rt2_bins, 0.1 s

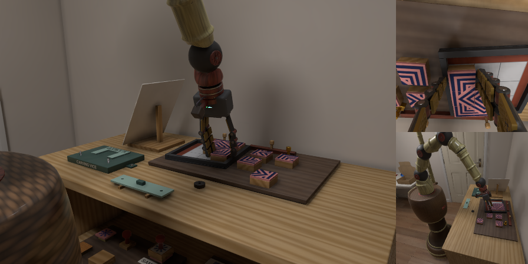R 694 89 50, 33 9 -94, -27 96 0, 60. Base. Camera 14 -480 319, 70 68 -24, 69 -72 -1

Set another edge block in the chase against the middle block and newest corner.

0 128 128 133 128 128 128 139 128 128 128
